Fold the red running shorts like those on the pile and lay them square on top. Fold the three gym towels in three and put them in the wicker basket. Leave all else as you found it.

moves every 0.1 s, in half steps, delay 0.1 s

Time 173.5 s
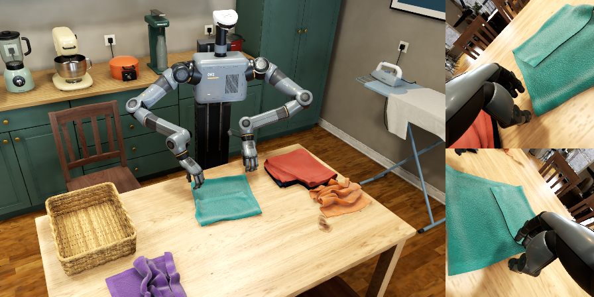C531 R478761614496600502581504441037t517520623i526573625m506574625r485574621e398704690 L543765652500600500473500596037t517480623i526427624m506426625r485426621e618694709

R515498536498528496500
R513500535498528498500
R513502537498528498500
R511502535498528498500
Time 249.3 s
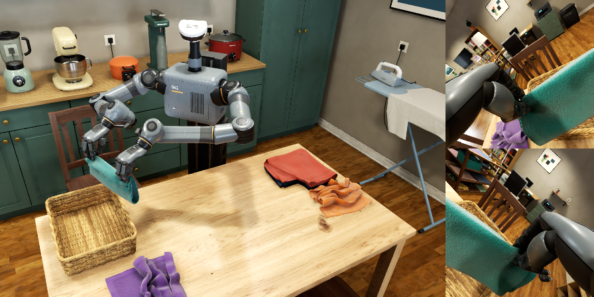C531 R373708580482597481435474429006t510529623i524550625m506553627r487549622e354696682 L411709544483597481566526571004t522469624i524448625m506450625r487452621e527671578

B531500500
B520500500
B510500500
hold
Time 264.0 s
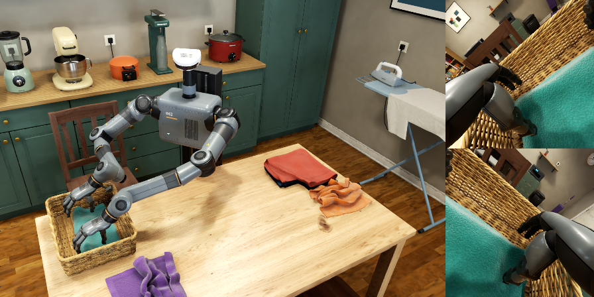C531 R356767563483598492413481454083t517497623i528596624m506596625r483596621e355734664 L381769516484598491587519546083t517504623i528404625m506404625r483404621e488707571

R500504500 L500506502
R502510502 L502510502
R502514502 L502514500
R500512500 L502514500
R500512500 L502514502
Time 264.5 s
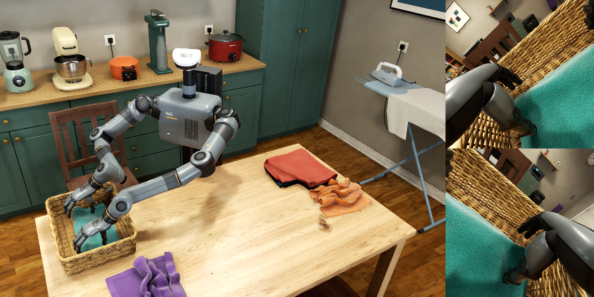C531 R356769563483598492413481454083t517497623i528596624m506596625r483596621e356734664 L381771516483598491587519546083t517504623i528404625m506403625r483404621e488708571

R502512500 L502512500
hold
L500502500
hold
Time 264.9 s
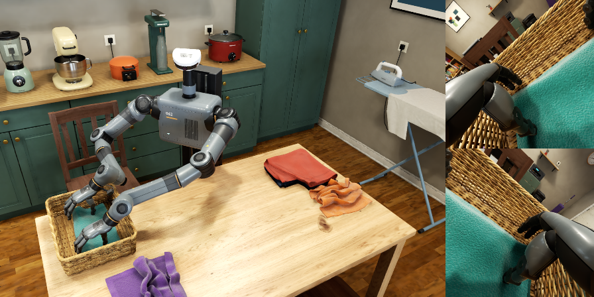C531 R356771563483598492413481455083t517497623i528596624m506596624r483596621e356735665 L381773517484598491587519546083t517504623i528404625m506403625r483404621e488709572

hold
R500504500 L500502500
R500508500 L500506500t500499501
Rt500499500
hold
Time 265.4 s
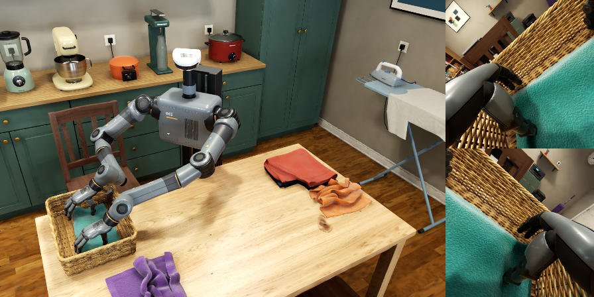C531 R356772563483598492413481455082t517497623i528596624m506596624r483596621e356735665 L381774517484598491587519546083t517504623i528404625m506403625r483404621e488709572

Rt500499501
hold
hold
R500504502 L500504500
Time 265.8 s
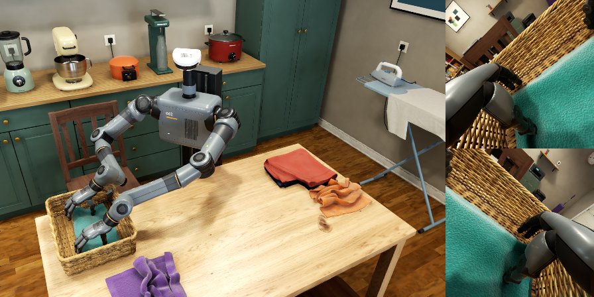C531 R357772563484598492413482455082t517497624i528596624m506596624r483596621e356735665 L381774517484598491587519546082t517503624i528404625m506403625r483404621e488709572

R500508502t500498499 L500508500t500500499
R500508500
Rt500497499
hold
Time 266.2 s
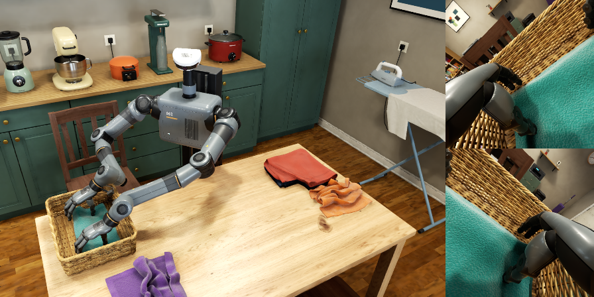C531 R357773563484598491413482455082t517498624i528596624m506596624r483596621e356735665 L381774517484598491587519546082t517503623i528404625m506403625r483404621e488710572

hold
R504504502 L504504500
R508504505 L508504503
R512506505 L510504505
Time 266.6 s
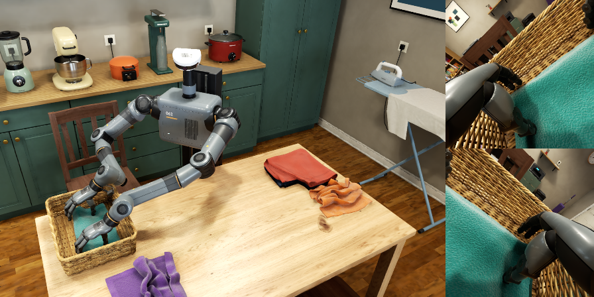C531 R357773564484598492413482455082t517498624i528596624m506596625r483596621e356735665 L382774517484598491587519545082t517502623i528404625m506403625r483404621e488710572

R512506505t500497499 L512504505t500502500
R512504505 L512504505
R511504507 L510504505t500503500
R512506505t500496499 L510504505t500504500
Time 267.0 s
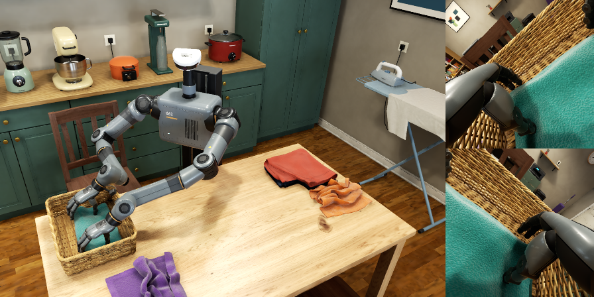C531 R359773565484598492413482455082t517498623i528596624m506596624r483596621e357736665 L384774518484598491587519546081t517501624i528404625m506403625r483404621e491710571

R512504505e498498502 L510504505
R512504505 L512504505
R510504505 L512504503t501503500
R510504505t501497500 L512504505
